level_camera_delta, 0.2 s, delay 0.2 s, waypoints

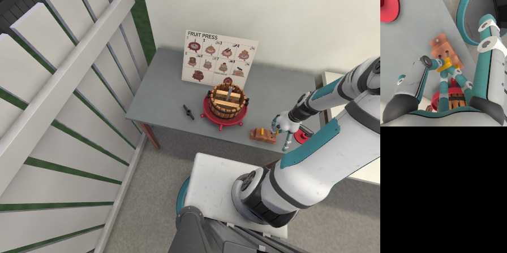R 446 735 321, 1 100 0, -98 1 22, 7, tips 0 -11 146, 95 -31 142, 6 10 145, -6 10 146, -99 -32 141. Base. Camera 843, 0 91 42, 100 0 0

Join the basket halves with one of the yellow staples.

R500480500500501500509t500529477i494501502m487477482r513475479l499500499 B500500500
